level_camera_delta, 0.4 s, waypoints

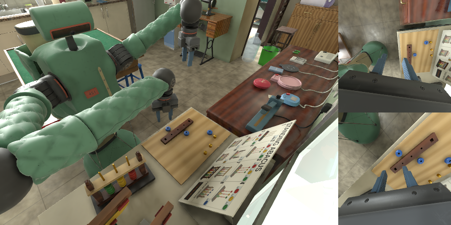R -22 545 519, -1 100 -1, 97 1 26, 44. L 85 363 721, 0 100 0, 41 0 -91, 44. Camera 675, 0 70 71, 100 0 0

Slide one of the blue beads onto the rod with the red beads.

R517568528500489499500 L500500500
